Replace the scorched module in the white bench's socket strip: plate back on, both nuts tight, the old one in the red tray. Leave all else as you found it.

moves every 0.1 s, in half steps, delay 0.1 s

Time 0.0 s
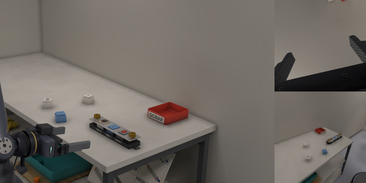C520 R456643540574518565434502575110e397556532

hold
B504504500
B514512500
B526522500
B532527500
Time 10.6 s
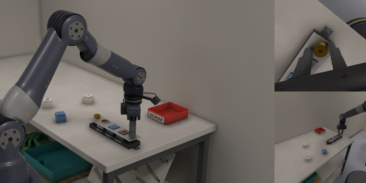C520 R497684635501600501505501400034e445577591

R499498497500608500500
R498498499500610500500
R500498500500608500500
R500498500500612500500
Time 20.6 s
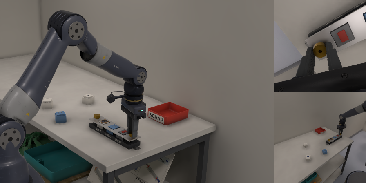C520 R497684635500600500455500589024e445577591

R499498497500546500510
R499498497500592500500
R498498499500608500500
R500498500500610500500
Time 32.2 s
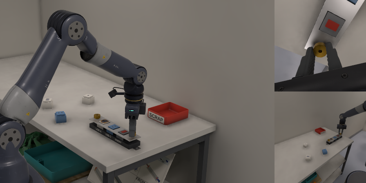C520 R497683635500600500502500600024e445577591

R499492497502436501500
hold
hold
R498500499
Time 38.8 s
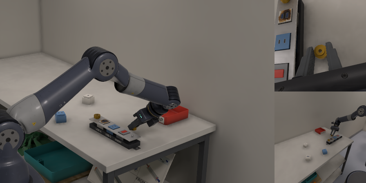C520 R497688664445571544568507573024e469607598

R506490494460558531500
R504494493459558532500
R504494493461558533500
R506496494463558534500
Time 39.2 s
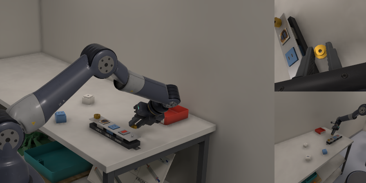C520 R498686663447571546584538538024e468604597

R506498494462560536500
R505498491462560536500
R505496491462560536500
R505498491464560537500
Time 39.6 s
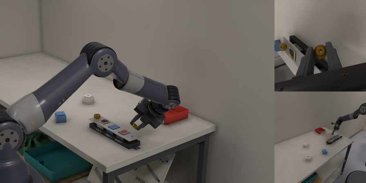C520 R500686662450571550576564485024e468602595

R507498492464560537500
R507498492463560539500
R504498493464558540500
R504500493464560540500
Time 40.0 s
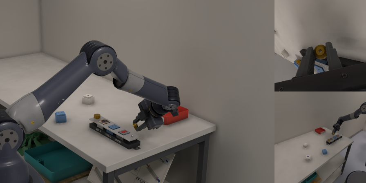C520 R501686660453571552532569435024e468601594

R504500493464560540500
R504500493466560541500
R507502492467560539500
R507504492469560540500
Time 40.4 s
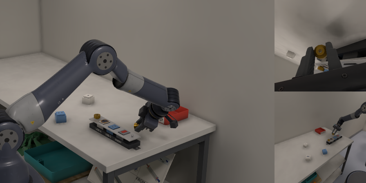C520 R503686659456571555478551417024e468600592

R507504492468560542500
R504506493469556540500
R504510493473552537500
R503512495479542530500
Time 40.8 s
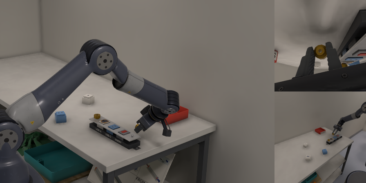C520 R504688658459571557432518429024e468599591

R502516496486530522500
R499518497491516511500
R499518497495508504500
R499510497
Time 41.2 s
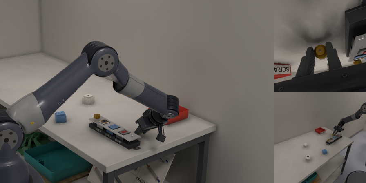C520 R505691657460571558418501442024e469601591

hold
hold
R498498499500500500514
hold
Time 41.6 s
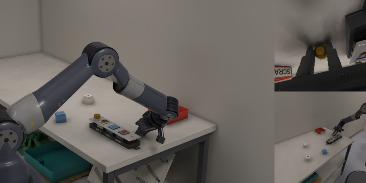C520 R505693657460571558418500443024e470601591

hold
hold
R499494497
R498480499497498501500
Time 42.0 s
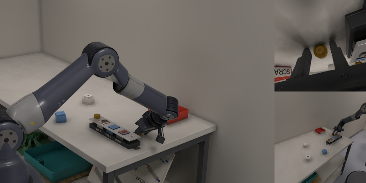C520 R505693657460571558417500444038e469601591

R496466500491492500500
R490466501469482499500
R486474501446474495503
R486486501433474486500
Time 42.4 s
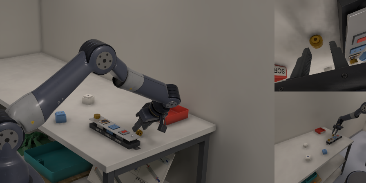C520 R504687657457577547422494438038e467600593

R486494501430476477500
R490496501432482469500
R495498502433486461500
R496500503438490452500
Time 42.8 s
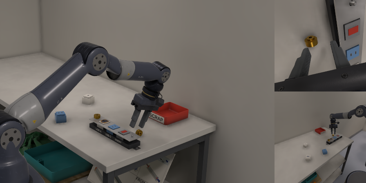C520 R501686658467594495429472435041e461606607

R497500505444492444500
R498498508454494438500
R499498511461494435500
R501500510471496441500
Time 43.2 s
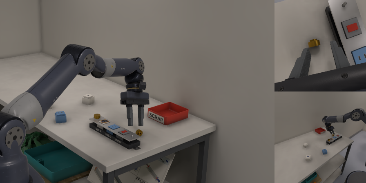C520 R501685660512587452420480444041e450610621

R501504510481496448500
R500508504489498466500
R499514502495498484500
R501510498499498493500
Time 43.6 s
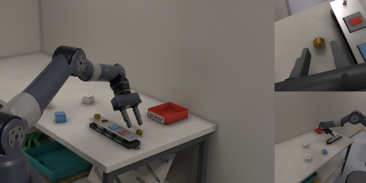C520 R501687662538571441417499444041e441614628

hold
hold
hold
R505506491
R511512483
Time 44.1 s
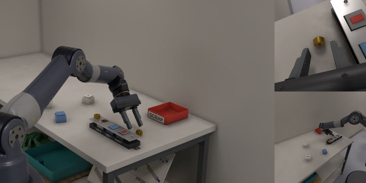C520 R501688662540571442417500443041e441614628

R512516482
R510516482
R509514484
R508510486
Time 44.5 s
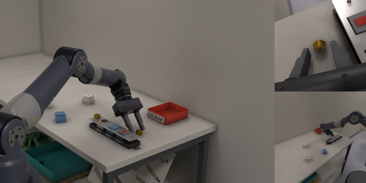C520 R503691659540571442417500444041e442614628

R503506490
hold
hold
R501498498502500501460
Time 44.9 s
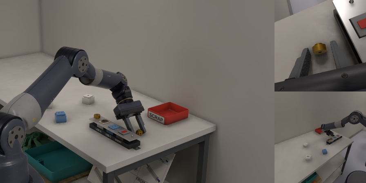C520 R504693658540571442417500444041e443614627

hold
hold
R498498499
hold
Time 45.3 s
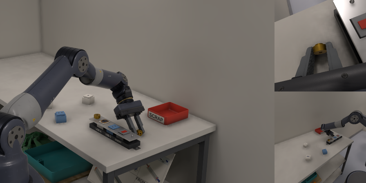C520 R505693658540571442417500444024e443614627

hold
R499496497
R499486497
R499476497501500503500
R497478496505502521500
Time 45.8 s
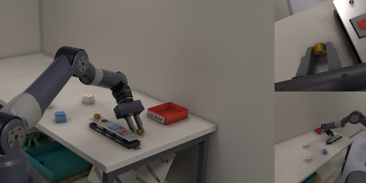C520 R504692658540571442417500444024e443613627

R497488494511504543500
R496496491521504557500
R493500492529504564500
R494500494536504563500
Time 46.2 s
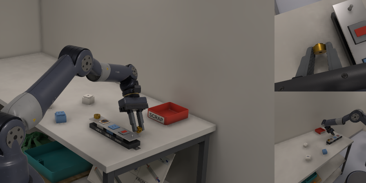C520 R504689657517584448419482444024e449612623

R495500497543504563500
R494500499551504556500
R496500500556506547500
R497498501562508541500
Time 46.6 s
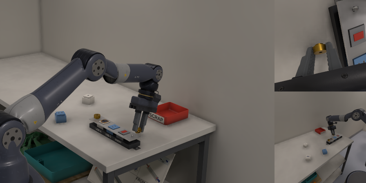C520 R503690657475594477430466436024e460612613

R501496503566510534500
R503498504566512525500
R505500503563514519500
R504504500550512509500
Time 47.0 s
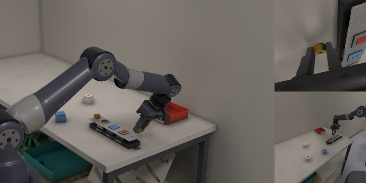C520 R503690658452584524433482427024e468607600

R504508500537510504500
R503512499521508503500
R498516499509504500500
R498510499
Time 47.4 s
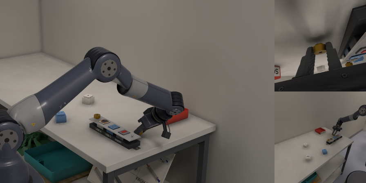C520 R504692658450571550429499430024e471606594

hold
hold
hold
R498498499500500500514
hold
